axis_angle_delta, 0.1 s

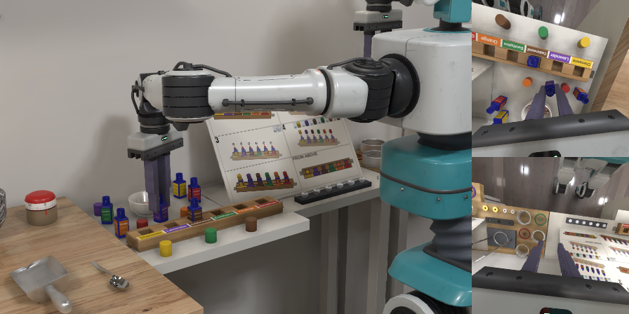R 450 -190 261, 0 0 -100, 0 100 0, 38. L 447 457 46, 0 0 -100, -38 92 0, 24. Base. Camera -768 1040 554, 80 -52 -29, -55 -84 -2

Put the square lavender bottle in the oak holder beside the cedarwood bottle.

right position: -0.1 0.0 0.0
left position: -1.5 0.1 2.8; rotation: 0.00 0.00 -1.00 5.5; gripper: 0.0
base: 0.0 0.0 0.0
